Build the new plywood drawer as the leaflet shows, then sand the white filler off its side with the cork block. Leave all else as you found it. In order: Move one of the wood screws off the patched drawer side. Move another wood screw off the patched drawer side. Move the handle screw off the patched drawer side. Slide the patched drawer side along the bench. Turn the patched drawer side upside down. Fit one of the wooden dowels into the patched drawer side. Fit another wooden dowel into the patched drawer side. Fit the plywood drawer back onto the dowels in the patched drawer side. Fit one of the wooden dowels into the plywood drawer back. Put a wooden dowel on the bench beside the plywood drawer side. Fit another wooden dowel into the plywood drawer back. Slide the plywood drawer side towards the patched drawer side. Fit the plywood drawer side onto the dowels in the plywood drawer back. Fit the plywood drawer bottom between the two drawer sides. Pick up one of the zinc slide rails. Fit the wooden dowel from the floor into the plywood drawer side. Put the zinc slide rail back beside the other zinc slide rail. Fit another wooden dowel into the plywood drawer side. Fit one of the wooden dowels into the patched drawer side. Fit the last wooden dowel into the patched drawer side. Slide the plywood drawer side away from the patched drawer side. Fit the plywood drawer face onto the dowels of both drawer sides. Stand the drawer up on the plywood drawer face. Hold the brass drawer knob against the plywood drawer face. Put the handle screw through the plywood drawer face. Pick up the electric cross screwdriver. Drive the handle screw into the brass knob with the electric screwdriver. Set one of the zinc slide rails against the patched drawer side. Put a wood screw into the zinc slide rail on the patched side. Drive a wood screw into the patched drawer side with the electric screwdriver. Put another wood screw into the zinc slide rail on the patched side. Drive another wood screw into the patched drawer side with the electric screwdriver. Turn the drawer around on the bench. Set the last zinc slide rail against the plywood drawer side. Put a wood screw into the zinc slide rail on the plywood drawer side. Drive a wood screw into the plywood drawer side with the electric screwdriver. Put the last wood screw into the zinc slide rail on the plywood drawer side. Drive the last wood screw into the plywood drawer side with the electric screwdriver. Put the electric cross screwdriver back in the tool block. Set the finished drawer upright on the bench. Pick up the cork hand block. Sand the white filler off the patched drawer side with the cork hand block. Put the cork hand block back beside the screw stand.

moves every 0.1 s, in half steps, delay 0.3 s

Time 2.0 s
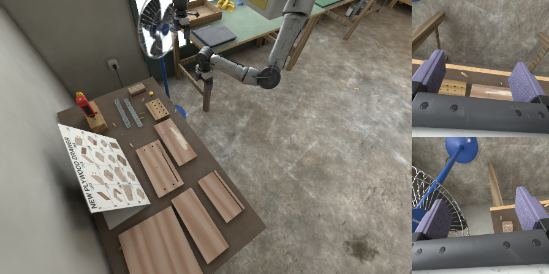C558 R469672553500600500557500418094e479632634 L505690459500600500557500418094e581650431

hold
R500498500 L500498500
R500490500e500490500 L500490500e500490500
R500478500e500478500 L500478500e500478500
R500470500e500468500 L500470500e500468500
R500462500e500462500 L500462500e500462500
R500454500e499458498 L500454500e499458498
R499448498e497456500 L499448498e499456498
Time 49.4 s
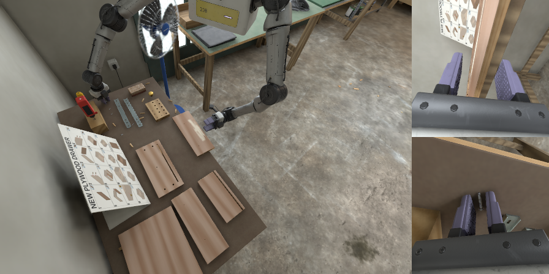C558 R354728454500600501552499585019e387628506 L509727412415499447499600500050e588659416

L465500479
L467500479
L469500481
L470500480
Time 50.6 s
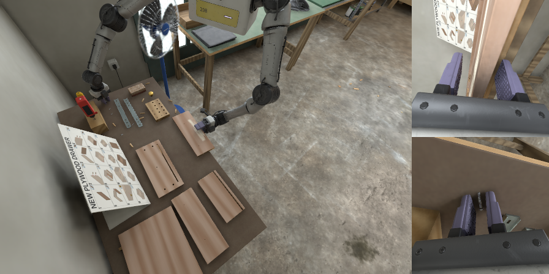C558 R354728454500600501552499585019e387628506 L495727403416501446501600500050e579659414

L500500500500500500462
hold
hold
L500500500
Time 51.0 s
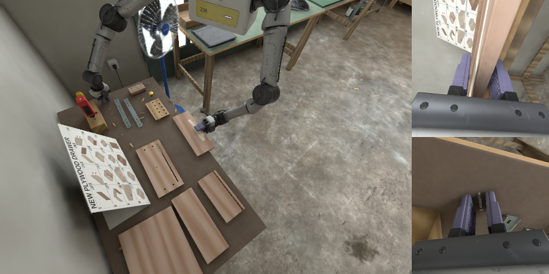C558 R354728454500600501552499585019e387628506 L496727403416501446501600500025e579659414

hold
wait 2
L500476500504500502500e509486481
L500450500513500508500
L499426496534500522500
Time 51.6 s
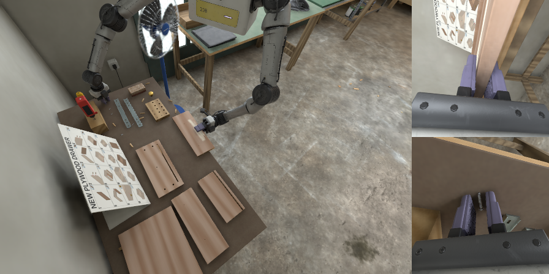C558 R354728454500600501552499585019e387628506 L496727403416500446500600500015e579659415

L499410498556498539500
L498400501569498546500
L498396501574498550500e545460470
L499394498575500552500e541460472
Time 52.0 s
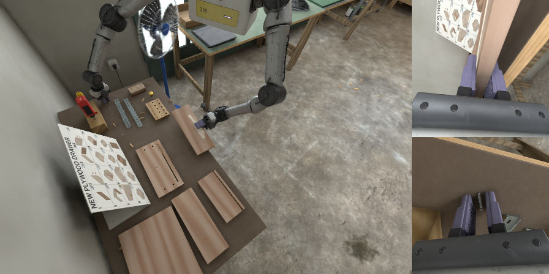C558 R354728454500600501552499585019e387628506 L496715403416502446490598519015e584654409

L497394500575500552500e542464479
L498396501574498550500e539470486
L498402501572498551500e536474491
L498428501573500553500e527486500
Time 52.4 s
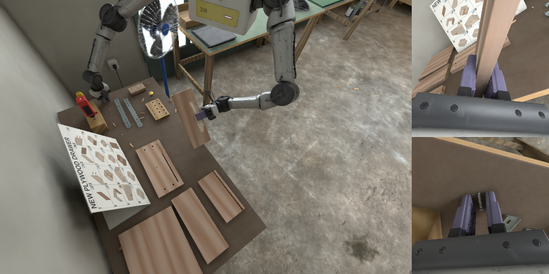C558 R354728454500600501552499585019e387628506 L495693404416502446459563566015e594646403

L498464501573500553500e519502509
L497522502575500552500e504526522
L498574501574498550500e490542534
L500600503574498550500e480548540
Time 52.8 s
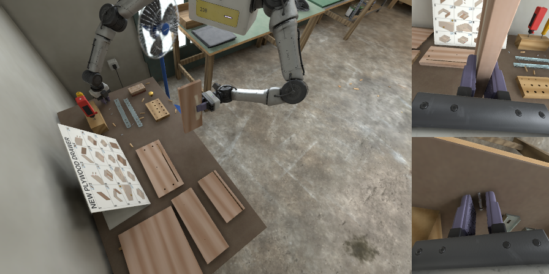C558 R354728454500600501552499585019e387628506 L495676404416501446446500584015e602640401

L500604503575500552500e474548539
L498602501577500550500e470546537
L498602501577500550500e463544537
L498598501574500550500e457540536
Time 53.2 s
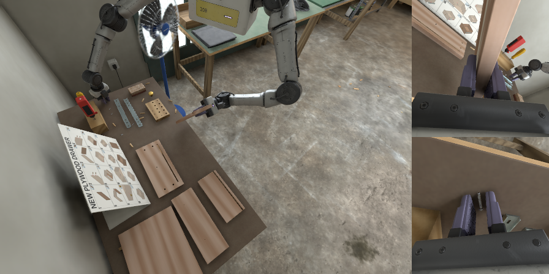C558 R353728454500600501552499585019e387628506 L495691404416499445457438566015e601648407

L500594500569500546500e454536536
L500576500549500533500e460530530
L500556500529498519500e467522522
L500540500
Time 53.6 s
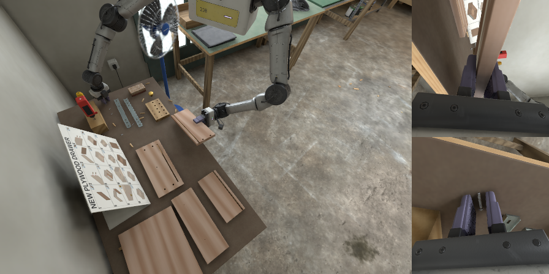C558 R353728454500600501552499585019e387628506 L494713405416499445489403519015e593657415

L500530500504500502500
L500518500
hold
hold
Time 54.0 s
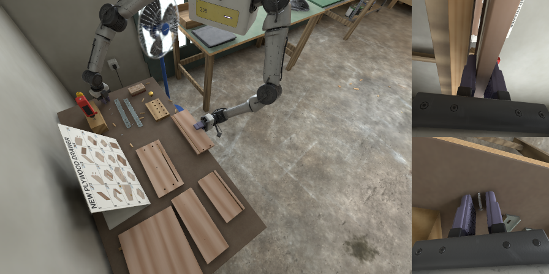C558 R354728454500600501552499585019e387628506 L494725405417499444501400501015e585663420

hold
L500498497498500501513
hold
hold
L500500500500500500500
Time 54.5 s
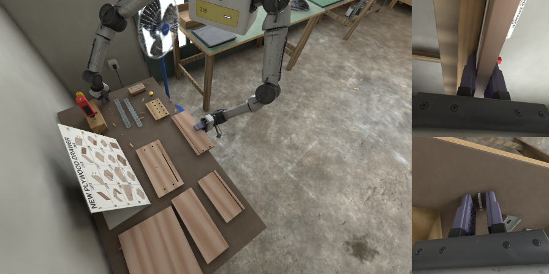C558 R354728454500600501552499585019e387628506 L494726405417499444501400500015e584663421

hold
L500500500
L510500507
L529500519
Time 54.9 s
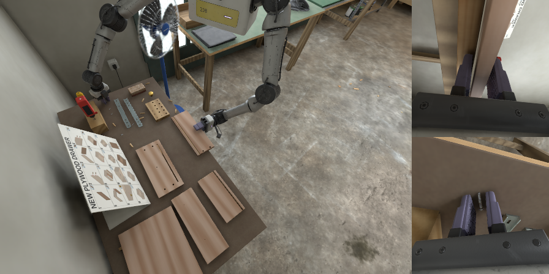C558 R354728454500600501552499585019e387628506 L494726404417499444501400500028e583663421

L539498526
L539492526500498500500
L523484515
L506474505
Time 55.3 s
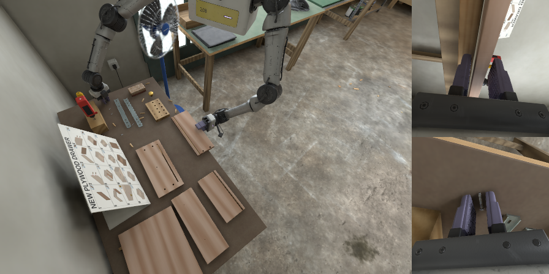C558 R353728454500600501552499585019e387628506 L497726406417499444501400500028e586663422

L491474494
L482486486
L475496483
L471500481
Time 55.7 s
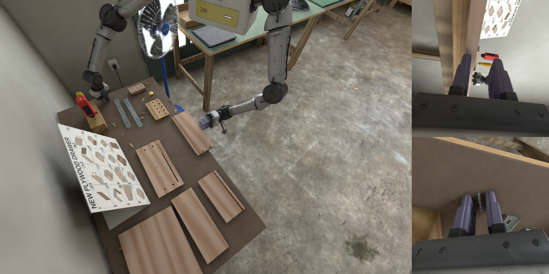C558 R354728454500600501552499585019e387628506 L502723410417499444501400500028e592662422

L477500485
hold
L499500498
hold
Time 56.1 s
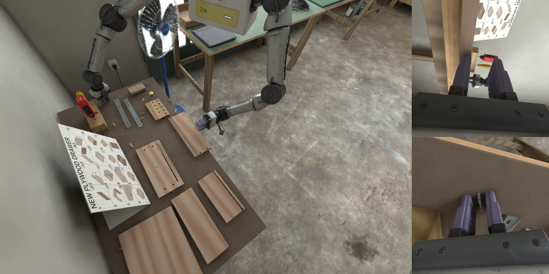C558 R354728454500600501552499585019e387628506 L497721406417499444501400500028e590662420

hold
R500486500 L509496506
R500470500 L519492513
R499448506 L529482519
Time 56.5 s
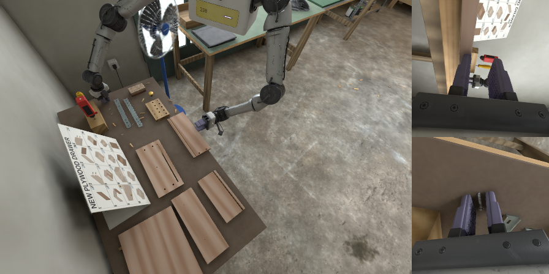C558 R354728454500600501552499585019e387628506 L496721406417499444501400500028e589662420

R498432511 L528468521
R494416519 L519446513e541474482
R494406522 L509428506e538468474
R492402523 L502416499
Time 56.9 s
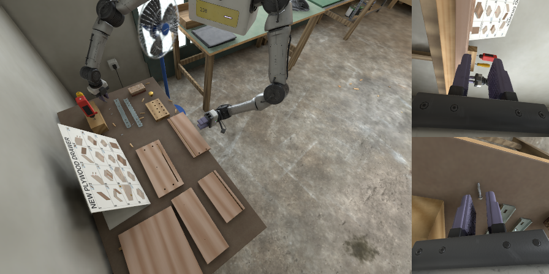C558 R354720455500600501552500585019e384624510 L501718409417499444501400500028e593661420

R496402525 L500416500
R497402527 L500430500
R495402526 L500450500
R493402525 L498474501
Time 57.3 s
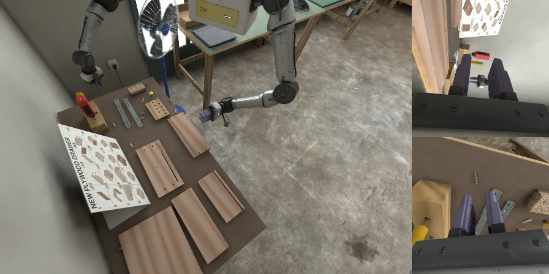C558 R352700459499600500552500585019e379611522 L503703410417499444501400500028e602655416

R495402526
R495402526
R493406525
R494422519
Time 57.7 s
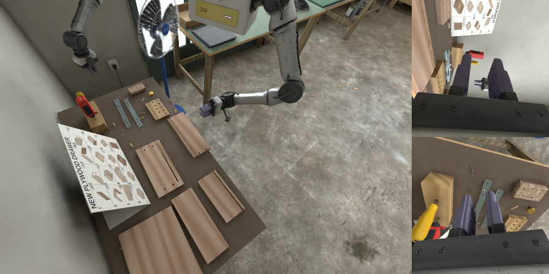C558 R351679465499600500552500585019e377600534 L503694410417499444501400500028e607651414

R498446514
R500472507
hold
R500500500
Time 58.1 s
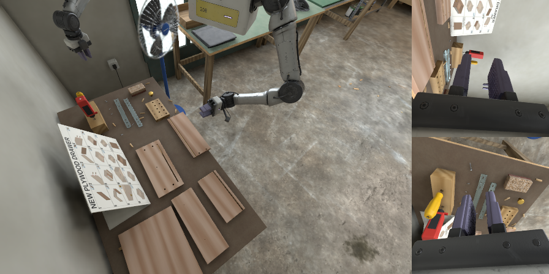C558 R350662469499600500552500585019e377592543 L502694410417499444501400500028e606651414

hold
B500500499
B500500492
B500500480
B500500465
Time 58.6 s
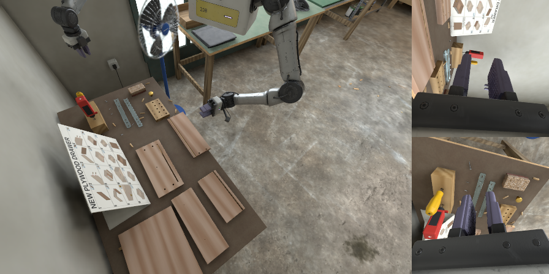C558 R350658470500600501552500585019e378590544 L503694410417499444501400500028e606651414

B500500451
B500500440
B500500433
B500500428
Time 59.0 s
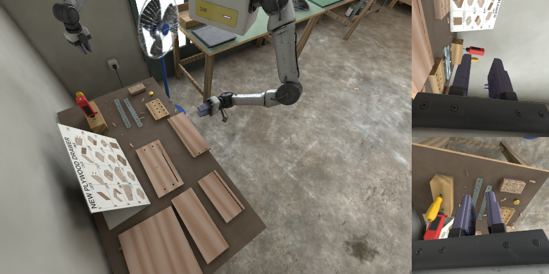C558 R349658480500600501557499582019e380591552 L497694411414499448501400500028e601651409

B500500426
B500500427
B500500432
B500500440
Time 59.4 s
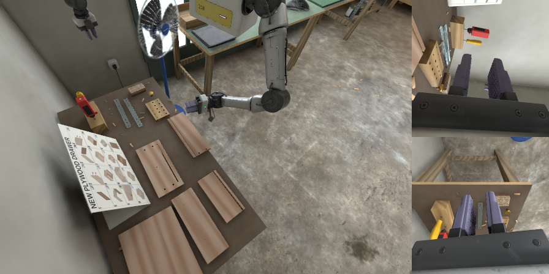C558 R347658515500600501572500569019e392591580 L480694419406499466501400500028e581651396

B500500450
B500500462
B500500477
B500500491
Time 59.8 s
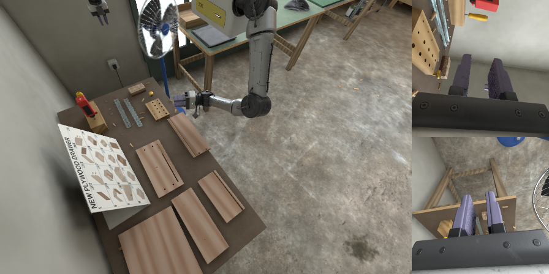C558 R353658551500600501584500553019e410590605 L463694430401499486501400500028e558651387

hold
hold
hold
hold
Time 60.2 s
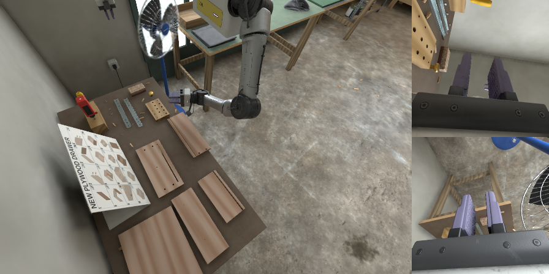C558 R357658564500600501588500547019e419590614 L458694435400499494501400500028e549651385

L495508506507494490503
L491516514515486477500
L486524525524478462500
L485532531532472452500e477524529
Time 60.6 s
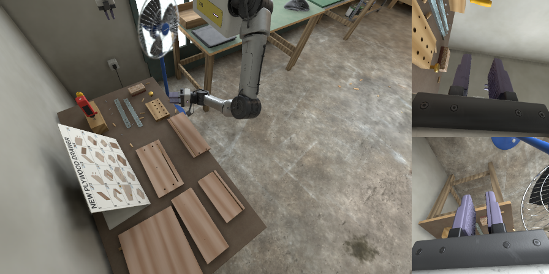C558 R357658564500600501588500547019e418591614 L458694435400499493501400500028e549651385

L483534535535470450500e463526534
L483534535534470448500e457526536
L486536538535468447500e452526540
L488536538535468447500
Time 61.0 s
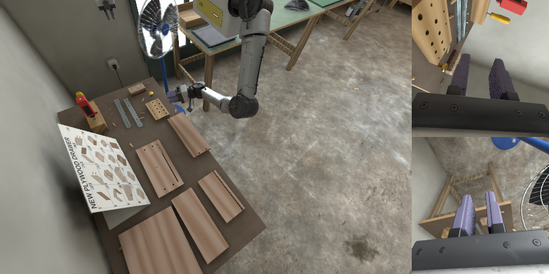C558 R357658564500600501588499547019e418590614 L455699439405526481478404481031e547655390

L488534538535470447500
L490532540535470447500
L490530540534470445500
L489530543535470447500e443512551
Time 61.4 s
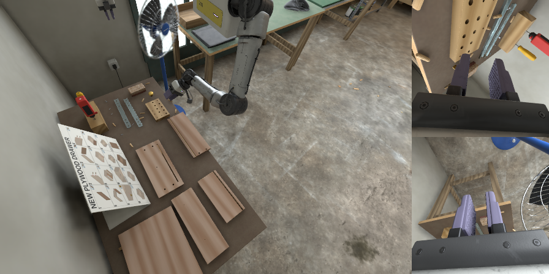C558 R357658564500600501588499547019e418591614 L452706447428564473453427451031e537661398

L489528543535470447500
L491524542534470448500
L494520536528474457500
L495514526520482470500
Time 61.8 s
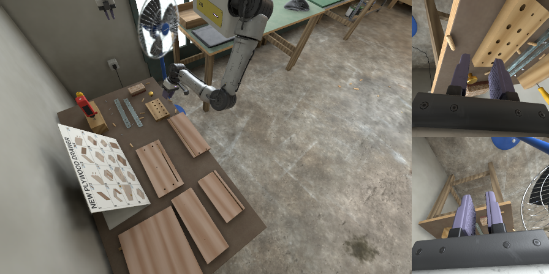C558 R357658564500600501588500547019e418591614 L450713456465592482445464425031e526664409

L498508511511490485500
L500502503
hold
hold
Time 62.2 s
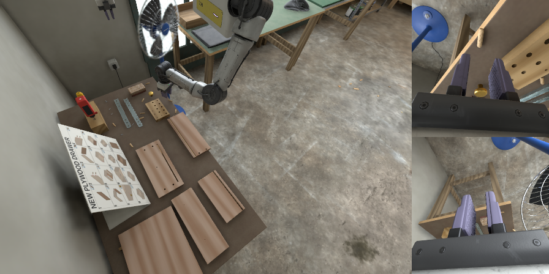C558 R357658564500600501588500547019e418591614 L448717463496600497453495412031e518666419

L499520498500498500500
L500538497500496500500
L500542497500496500500
L502536499500496500500
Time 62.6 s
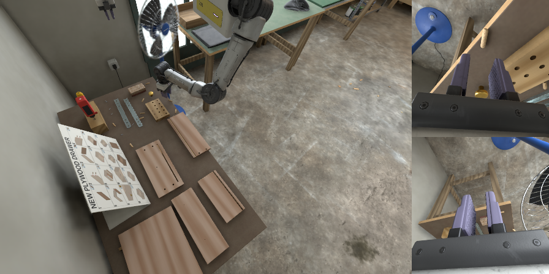C558 R357658564500600501588500547019e418591614 L448718464500600500456500410031e517666420

L500530500
L500524500
L500514500
hold
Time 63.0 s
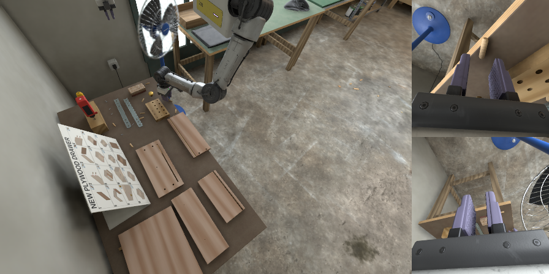C558 R357658564500600501588499547019e418591614 L448725463500600500458500409031e518667422

hold
L499502498500500500469
hold
hold
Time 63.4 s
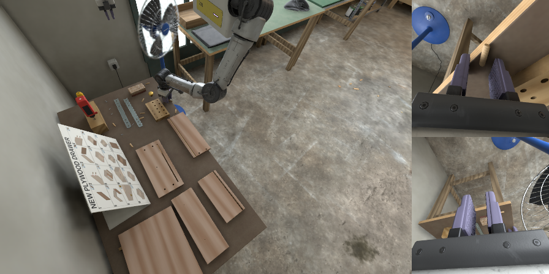C558 R357658564500600501588500547019e418591614 L448729463500600500459500409031e518667423

L500502500
hold
hold
hold
hold
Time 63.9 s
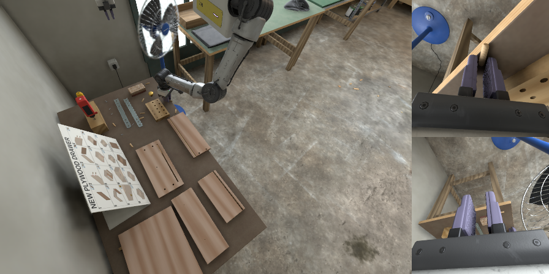C558 R357658564500600501588500547019e418591614 L448729463500600500459500409009e518667423

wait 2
L500482500
L500462500
L499446498
L500440500
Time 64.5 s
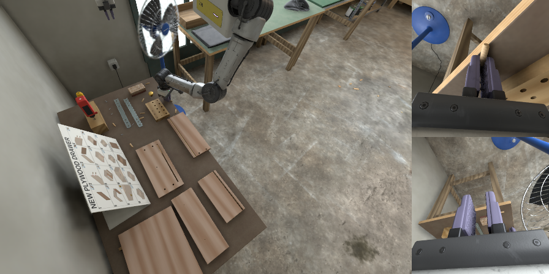C558 R357658564500600501588500547019e418591614 L448728463500600500459500409007e518667423

L500432500
L500432500
L500456500
L500486500
